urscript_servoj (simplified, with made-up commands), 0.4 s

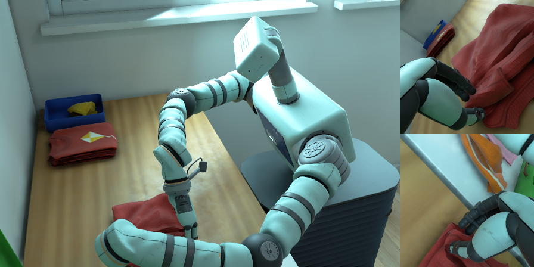R joints 122 7 -72 59 121 -77 8, 510 239 815, 0 -14 -99, 0 99 -14, 21, tips 13 23 105, 18 56 105, 4 56 105. L joints 82 56 -26 62 146 -113 -30, 660 239 813, 0 -19 -98, 0 98 -19, 21, tips 12 -23 104, 18 -57 105, 4 -56 105. Torso joints 64. Base. Camera 677 906 1536, -24 -81 -53, -96 29 0
right: servoj([2.1303, 0.1228, -1.2532, 1.0243, 2.1160, -1.3362, 0.1385])
right: rq_move(190)
right: set_thumb([0.013, 0.023, 0.105])
right: set_index([0.018, 0.056, 0.105])
right: set_middle([0.004, 0.056, 0.105])
left: servoj([1.4281, 0.9694, -0.4606, 1.0881, 2.5428, -1.9765, -0.5189])
left: rq_move(189)
left: set_thumb([0.012, -0.023, 0.104])
left: set_index([0.018, -0.057, 0.105])
left: set_middle([0.004, -0.056, 0.105])
set_torso([0.064])
set_base([0.000, 0.000, 0.0000])

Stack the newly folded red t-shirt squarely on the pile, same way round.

right: servoj([2.1062, 0.1186, -1.2357, 1.0291, 2.0785, -1.2750, 0.1127])
right: rq_move(188)
left: servoj([1.4571, 0.9848, -0.4979, 1.0928, 2.5115, -2.0103, -0.4913])
left: rq_move(190)
left: set_thumb([0.012, -0.022, 0.104])
left: set_index([0.017, -0.056, 0.105])
left: set_middle([0.004, -0.055, 0.105])
